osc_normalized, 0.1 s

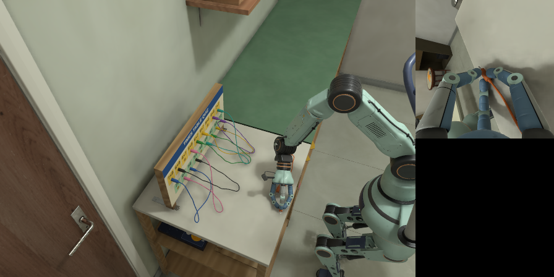R 348 236 16, -22 73 -65, 18 -62 -76, 12, tips 0 -15 147, 12 5 146, -13 5 146. Base. Camera 259 963 1198, 33 -59 -73, -90 -43 -6

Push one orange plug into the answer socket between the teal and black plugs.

[0.000, 0.000, 0.000, 0.000, 0.000, 0.000, 1.00, 0.000, 0.000, 0.000, 0.000, 0.000, 0.000, 0.000, 0.000, 0.000, 0.000, 0.000, 0.000]
